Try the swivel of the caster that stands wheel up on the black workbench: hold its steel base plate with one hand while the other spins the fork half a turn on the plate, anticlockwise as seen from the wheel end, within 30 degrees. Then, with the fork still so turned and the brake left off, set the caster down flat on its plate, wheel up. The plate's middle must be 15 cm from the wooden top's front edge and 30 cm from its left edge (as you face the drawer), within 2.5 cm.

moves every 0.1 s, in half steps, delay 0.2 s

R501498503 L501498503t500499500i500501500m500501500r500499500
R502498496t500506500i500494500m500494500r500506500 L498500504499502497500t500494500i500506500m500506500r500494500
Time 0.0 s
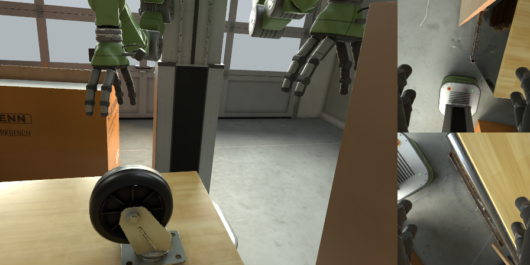C522 R452556423507599490477492403126t518426647i518574647m482574647r482426647e459526499 L563528386497600494407495463126t518574647i518426647m482426647r482574647e559485465

R507496486497496501500t500512500i500489500m500489500r500511500 L497500505498504495500t500488500i500512500m500512500r500488500
R514494467495492502500t500511500i500489500m500489500r500511500e499496470 L491504509494508490500t500489500i500511500m500511500r500489500
R522490446495488502500t500509499i500490499m500490499r500510499 L485508513490514484500t500491500i500511500m500511500r500489500
R528486429492486503500t500506500i500489500m500489500r500511500 L480512515489518477500t500494500i500511500m500511500r500489500
R534484416489484504500t500505500i500496500m500496500r500504500 L479514516489520472500t500495500i500509500m500509500r500491500
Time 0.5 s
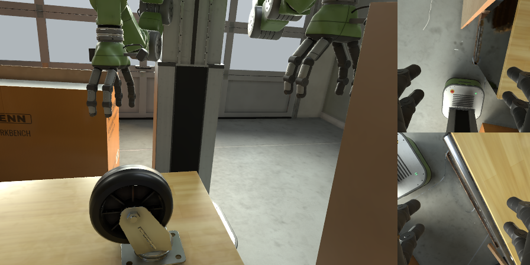C522 R454555418506599488481490402107t518438647i518562647m482562647r482438647e459526496 L562529387502600491406499467107t518562647i518438647m482438647r482562647e558486466

R537484409489482504500t500505500i500495500m500495500r500505500 L476516517487522472500t500495500i500504500m500504500r500496500
R536484406489480504500t500498500i500494500m500494500r500506500 L475516519486524473500t500497500
R538482407489480504500t500509501i500476499m500476499r500524499 L477514520486524473500t500495501i500514500m500514500r500486500
R539482406488480503500t500502500i500499500m500499500r500501500 L477514520486524473500t500501500i500501500m500501500r500499500
R539482406488482503500t500508500i500496500m500496500r500505500 L479516521484522472500t500499500i500502500m500502500r500498500
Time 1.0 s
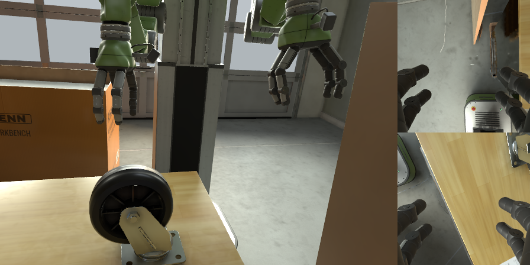C522 R462552396505598483497483402090t518444647i518551647m482551647r482449647e459525478 L556532390522595477403519485090t518554647i518448647m482448647r482552647e550495477

R536482406488482503500t500499499i500511500m500511500r500489500 L477516520484524474500t500499499i500495499m500495499r500506499
R538482407488480503500 L478516518485524475500
R538482407488480503500e516460434 L478516518485524475500i500497500m500497500e491552547
R535482413489482504500e516454443 L481514517484522477500r500501500
R531484422489484504500e514464447 L482514518486522478500e499528526
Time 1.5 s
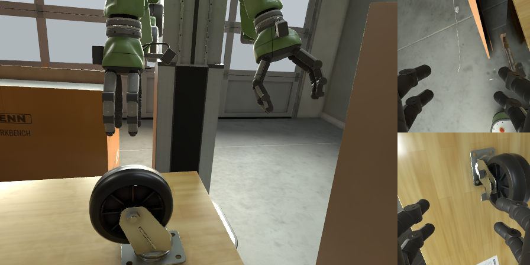C522 R471548371506597475514475404085t518449647i518550647m482550647r482450647e462521458 L551536394536583458408540501085t518551647i518450646m482450646r482551646e546506491

R524486441490488502500 L486510515488516483500
R517490459493492501500 L492506512492512489500
R510494480496496500500 L497504507496506494500
hold
hold
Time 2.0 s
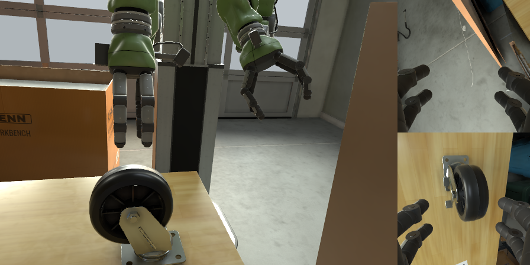C522 R478545354506595470525470408087t518448646i518552647m482552647r482448647e466512445 L547539397541573445416554510087t518551647i518449647m482449647r482551646e546514501

R499498502
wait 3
R500496504 L502498505
hold
L502498505
hold
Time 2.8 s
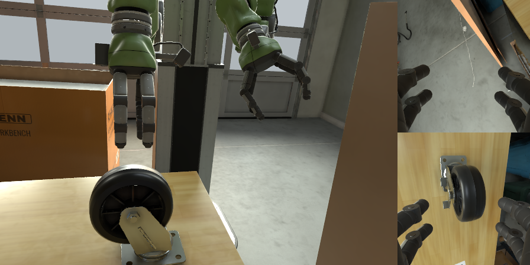C522 R478545354507595470525469408087t518448646i518552647m482552647r482448647e466512445 L547539397541573445417555510087t518551647i518449647m482449647r482551646e546515502

hold
R503502499504500502500 L503502499497504496500t500496500i500503500m500503500r500496500
R503506493508500502500 L504504495495508493500t500490500i500508500m500508500r500490500
R504510482517500502500 L504510491491512487500t500488500i500511500m500511500r500487500
R505516476525500503500 L504512487486516482500i500512500m500512500r500488500
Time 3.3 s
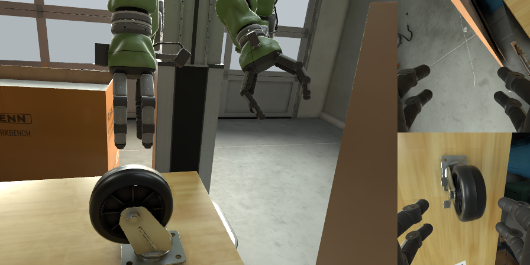C522 R478546353506596471525471408087t518448646i518552647m482552647r482448647e466512444 L547539397541571443418556511083t518549647i518450647m482450647r482549646e546515502

R507526472527500504500 L504518482484522477500i500512500m500512500r500488500
R508536475525500503500 L504518482483526476500t500495500i500512500m500512500r500489500
R504548482519500502500 L503520484481526475500t500490500i500505500m500505500r500495500
R503556490511500501500 L500518487480526477500t500494500i500505500m500505500r500496500
R504562497 L497516488480528477500t500495500i500504500m500504500
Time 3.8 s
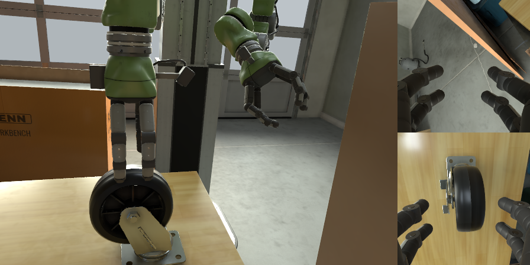C522 R479553347504600493526492404087t518448646i518552647m482552647r482448647e468498430 L548543392541556428432571516053t518536647i518468647m482468647r482531646e547521508

R503562499 L494516490480530477500i500506499m500506499r500495499
R504554500 L493518492482530478500t500490498i500514497m500514497r500486497
R503538499t500506500i500498500m500498500r500502500 L492520494481530480500t500498500i500503500m500503500r500498500
R502522501t500508500i500496500m500496500r500504500 L488520497478530481500i500496501m500496501r500504501
R501512503i500496500m500496500r500504500 L487520498480530482500i500493501m500493501
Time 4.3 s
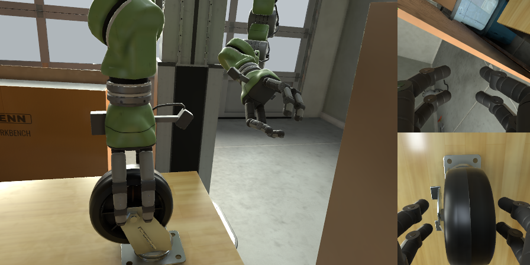C522 R480568346504600496526495403087t518449646i518552647m482552647r482448647e469495425 L546547388530536412452586518031t518525646i518478645m482478645r482522645e551528516

Rt500502500i500495500m500495500r500505500 L486516502481528484500
Rt500499500i500495500m500495500r500505500 L487514505483526485500
R500498504500500500500i500495500m500495500 L488510506487520489500
Rt500501500i500495500m500495500r500499500 L492506503492512494500
Rt500503500i500495500m500495500r500499500 L496502503495506497500
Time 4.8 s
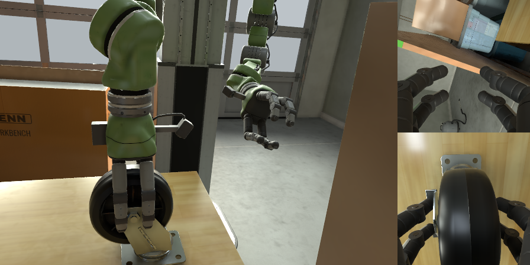C522 R480571345504600496526495403074t518455647i518545647m482545647r482453647e469495424 L542551387511517402470594513040t518528647i518472646m482472646r482528646e553533523

Rt500504500i500495500m500495500 L499500502
Rt500505500i500495500m500495500
Rt500499500i500495500m500495500
Rt500499500i500495500m500499500
Rt500502500i500499500m500499500r500502500
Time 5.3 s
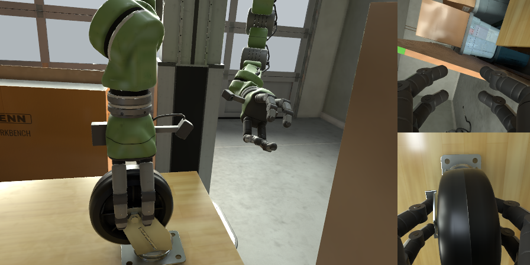C522 R480571345504600496526495403065t518457647i518538647m482539647r482453647e469494423 L541552387508514401472595512040t518528647i518472646m482472646r482528646e554535524

Rt500515498i500482496m500482496r500519498
Rt500527495i500466490m500465490r500537493
R499496506t500534491i500455482m500454482r500549486
R501496507
L498498504
hold
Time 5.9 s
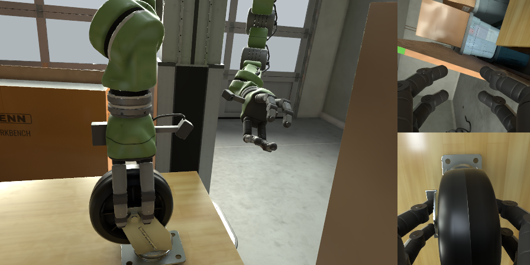C522 R480571345503600496525496403060t518460646i518536646m482537646r482454647e469494423 L542552387508514401472595512040t518528647i518472646m482472646r482528646e554535524

hold
hold
R500492504 L497500505498504499500t500495500i500505500m500505500r500495500
R499488506 L494502508497510496500
R499478506 L489506514496518494500t500495500
R498468508 L484508519495524491500t500495500i500505500m500505500r500495500
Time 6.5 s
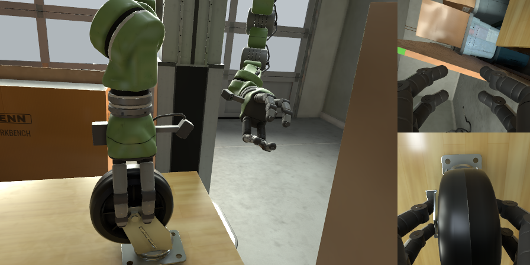C522 R480571346503600497525496403060t518460646i518536646m482537646r482454647e469495424 L541552387507514401472595512038t518526647i518473646m482473646r482527646e554535524

R499456515496496498500 L477512524492530489500
R498452528495492496500 L474512527490534489500t500497499i500504499m500504499r500496499
R495446542495486493500 L473514529487534489500t500490497i500514496m500514496r500486496
R494446553495482491500 L473514529485534490500t500499500i500502500m500502500r500498500
R495452562494480490500e484536557 L471516528483534490500t500495499i500508498m500508498r500493498e500512496
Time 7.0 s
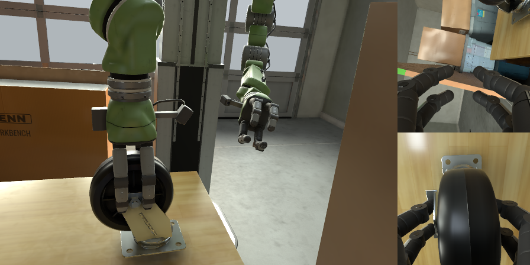C522 R480565348504600495528494404060t518460646i518536646m482537646r482454647e468501429 L535555391486509401482598512023t518519646i518480646m482480646r482520646e555533528

R494458568492476489500e483536563 L469516527482534491500t500505502i500495502m500495502r500506502e499512488
R494462573492474489500e482532565 L469518527479534492500i500495502m500495502e499516484
R494462573492474489500e483528563 L468520529478532494500e500522478
R494462573492476489500e486520562 L469516527476530495500r500502501
R497462572492476489500e485514564 L469516527474530494500i500499500m500499500
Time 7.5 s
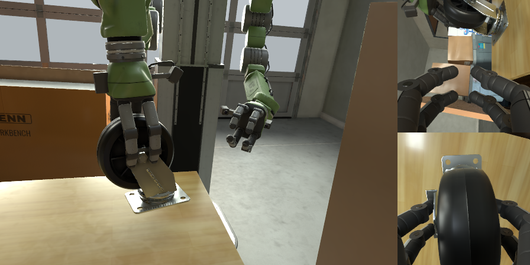C522 R478555363514599490545485412060t518460646i518536646m482537646r482454647e464512445 L527559398458498409493600501018t518517646i518484646m482484646r482517646e555536528

R497464570492476489500e487512560 L469516527471528495500e501514479
R496466567491476491500e488508557 L466518528470526497500e503512453
R496470558493480492500 L467516526469524496500
R496474545494484495500 L467516522469522496500
R498480532495490496500 L466516515470518497500
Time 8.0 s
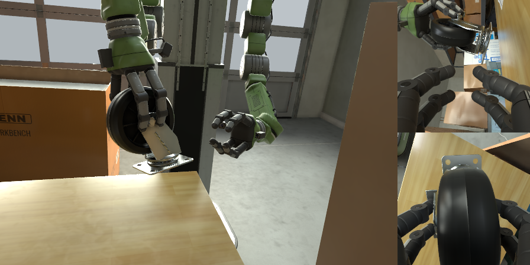C522 R477548381524596485560473425060t518459646i518536646m482536646r482454647e460517462 L518564405437480425495598479022t518519647i518481647m482481647r482519647e555541521

R500486522497492496500 L464512505474514499500
L463508493483508498500
L465504485492506498500
L475502483
L484500488
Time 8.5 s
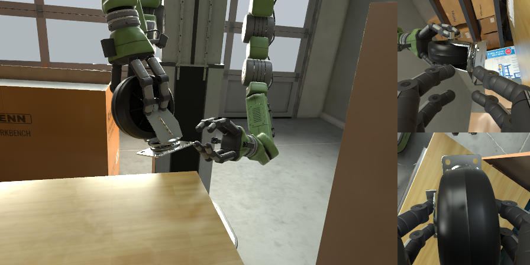C522 R477545388528595483566468432060t518459646i518535646m482536646r482454647e459518469 L508567407427466441492590458022t518519647i518481647m482481647r482519647e555543507

R500492504499500497500 L491500496500500500500
hold
hold
R500492504501500498500
hold
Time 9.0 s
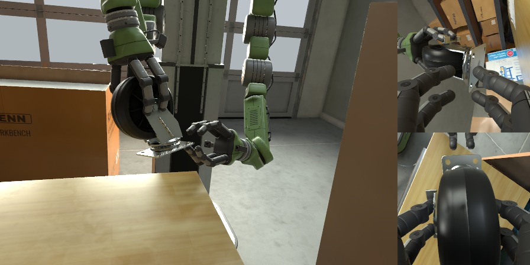C522 R476545388529594483566468432060t518459646i518535646m482536646r482454647e459518469 L504568404426465442492590457022t518519647i518481647m482481647r482519647e553542502

hold
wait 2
R503492504
hold
hold
R501492503
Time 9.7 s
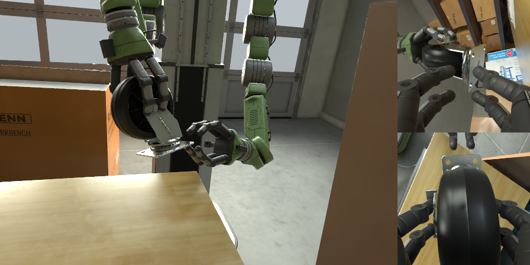C522 R476545388529594484566468432060t518459646i518535646m482536646r482454647e459518469 L504568404426466442492590457022t518519647i518481647m482481647r482519647e553542502

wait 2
L496498500497498501500
L489498495
L480498486496498503500
L472500480494498504500
L471498477
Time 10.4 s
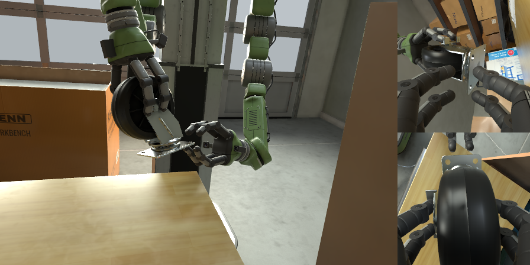C522 R477545388529594483566468432060t518459646i518535646m482536646r482454647e459518468 L503568403427465442492589456022t518519647i518481647m482481647r482519647e553542501

L475498479497498501500t500497500i500503500m500503500r500497500
L483498485t500494500i500505500m500505500r500495500e488482465
L490496493i500505500m500505500r500495500
Lt500494500i500505500m500505500r500495500
L500498504t500494500i500505500m500505500r500495500
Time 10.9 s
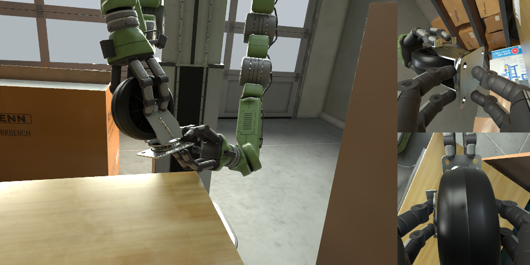C522 R477545388529594484566468432060t518459646i518535646m482536646r482454647e459518468 L497568398429461442491588453017t518516647i518483647m482483647r482517647e549539490

Lt500494500i500505500m500505500r500495500
Lt500494500i500505500m500505500r500494500
Rm500456483r500549484 Lt500499500i500503500m500503500r500494500
Lt500497499i500502499m500502499r500498499
Lt500487493i500518491m500518491r500484492
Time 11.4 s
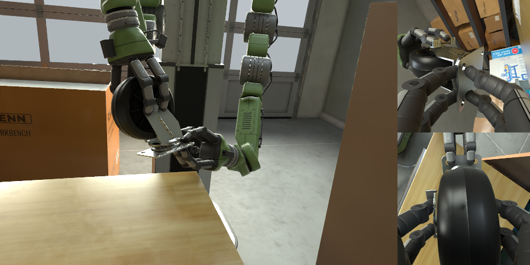C522 R477545388529594483566468432060t518459646i518535646m482536646r482454647e459518469 L496568397428462442491588453003t518508648i518489647m482489647r482509647e549538489

Lt500476486i500532480m500532480r500470481
Lt500470480i500540471m500540471r500463472
L503496504t500472481i500540471m500540471r500464473
Lt500473483
L504496506t500474483
hold
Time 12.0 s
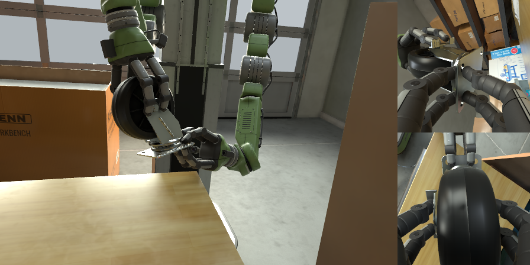C522 R477545388529594484566468432060t518459646i518536646m482536646r482454647e459518469 L496568397428462441492588453000t518504645i518491646m482491646r482505645e549538489

hold
R501492503497492501500
R503490499495482502500
R506490496494472504500
R506488496491466505500
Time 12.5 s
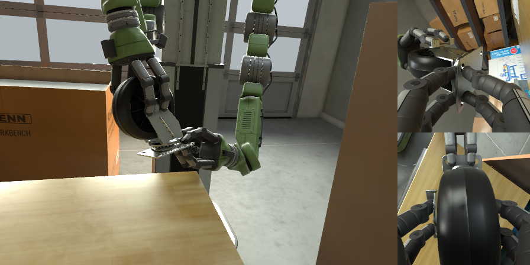C522 R477545388529594484569468435060t518459646i518536646m482536646r482454647e459518469 L496568397428462441492588454000t518504645i518491646m482491646r482505645e549539490

R509488495490462506500
R510488498490462506500
R510488498490462506500
R510488498490460506500
R512488499490460506500
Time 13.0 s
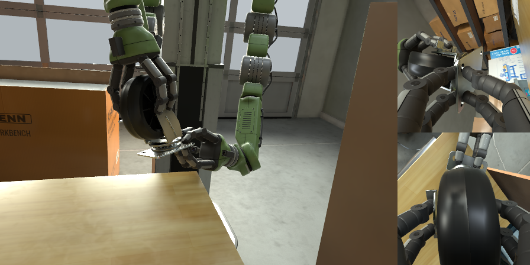C522 R479544386528595486586468461060t518460646i518536646m482536646r482454647e460515466 L496568397428463441492588454000t518504645i518491646m482491646r482505645e549539490

R511488501490460506500
R511488501490462506500
R513488502492462507500
R512488503492462507500
R512488503490460506500
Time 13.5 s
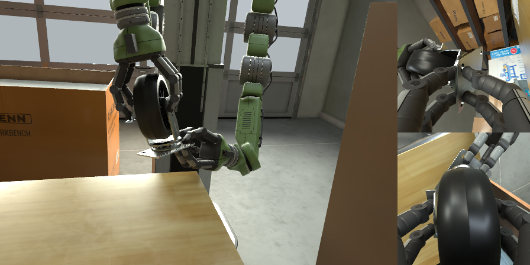C522 R482543385527595487596472495060t518460646i518536646m482537646r482454647e461513465 L496568397428463441492588454000t518504645i518491646m482491646r482505645e549539490

R511490505490460506500
R511490505492462507500
R510490507492462507500 Lt500475484i500540470m500540470r500465474
R512490508492462507500
R512490508492460507500
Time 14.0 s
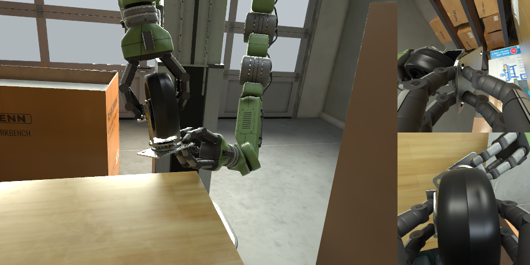C522 R485542385525596489593479530060t518460646i518536646m482537646r482454647e463510465 L496568397428462441492588454000t518504645i518491646m482491646r482505645e549539490

R511492510492460507500
R509492509492462507500
R508492511492462507500
R508490511492462507500
R510492511492462507500
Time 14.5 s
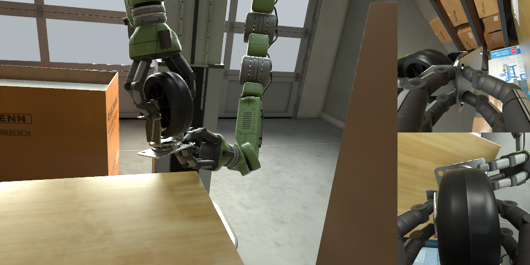C522 R488542387523597489579488561060t518460646i518536646m482537646r482454647e464508466 L496568397428462441492588454000t518504645i518491646m482491646r482506645e549539490

R509492513492462507500
R507494512491460509500e506504501
R506492514491460509500e506508501
R506494514492462507500
R505494513492462507500
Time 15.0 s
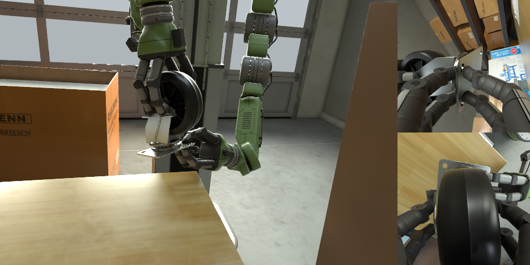C522 R490542389520597488553499585060t518460646i518536646m482537646r482454647e465508468 L496568397428463441492588454000t518504645i518491646m482492646r482506645e549539490

R504494515491462509500e505504503 Le499496493
R504494515491462509500
R502496514491462509500
R502496514493462510500e504504506 Le499496493
R501496516493462510500
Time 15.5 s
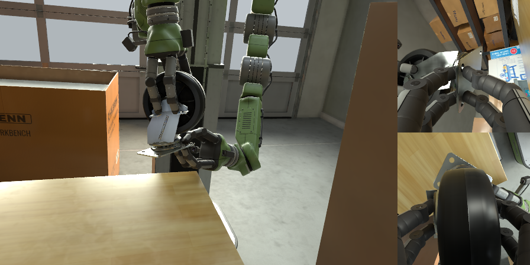C522 R491542392519597487522509597060t518460646i518536646m482537646r482454647e466510470 L496568397428463441492588454000t518504645i518491646m482492646r482506645e549539490

R499496515491462509500
R498496514491462509500e501510507 Le501496494
R498496514491462509500e501508507
R498496514491462509500
R498496514491462509500
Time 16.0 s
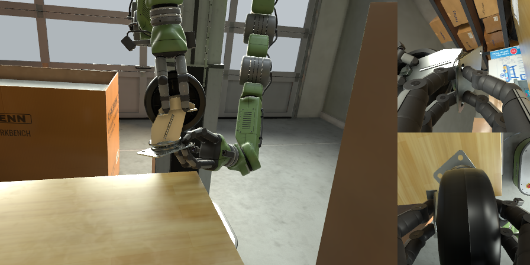C522 R491543395517597485487517598060t518460646i518536646m482537646r482454647e466512473 L496568397428463441492588454000t518504645i518491646m482492646r482506645e549539490

R495498515491462509500e500510509 Lt500475485i500541469m500540469r500465475e500498496
R493498514491462509500
R493498514491462509500
R494496513491462509500e499506511 Le501496494
R492496512491464509500e500510509 Le501496494
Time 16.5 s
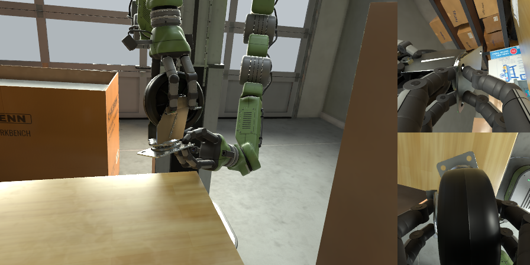C522 R491543397516597483454522586060t518460646i518536646m482537646r482454647e465514476 L496568397428463441492588454000t518505646i518491646m482492646r482506645e549538490

R493496510492472507500e499504506
R494496508495482506500
R496496505497492505500
R498494504498498504500
R498494504
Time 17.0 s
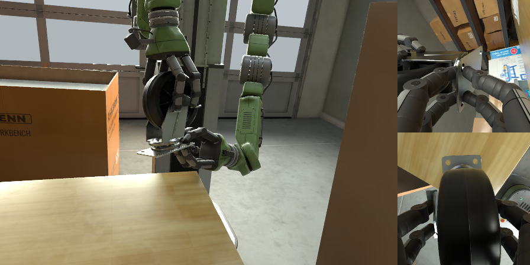C522 R489544399516597482433524570060t518460646i518536646m482537646r482454647e464516479 L496568397428462442492588454000t518505646i518492646m482492646r482506645e549538489

hold
Lt500481490i500533479m500532479r500472483
Lt500493497i500512494m500512494r500490495
Lt500501500i500499500m500499500r500501500
Li500499500m500499500r500501500
Lt500501500i500499500m500499500r500501500
Lt500501499i500499499m500498499r500501499
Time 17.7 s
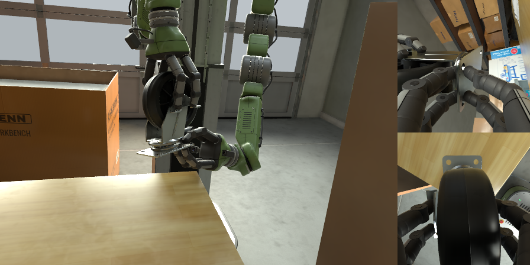C522 R489544399516597482432524569060t518460646i518536646m482537646r482454647e464516479 L496568397428462442491588453001t519507647i518490647m482490647r482508646e549538489

Lt500503499i500496499m500496499r500503499
Lt500503499i500497500m500497500
Li500499500m500499500
Lt500502500
Lt500505501i500497501m500497501r500504501
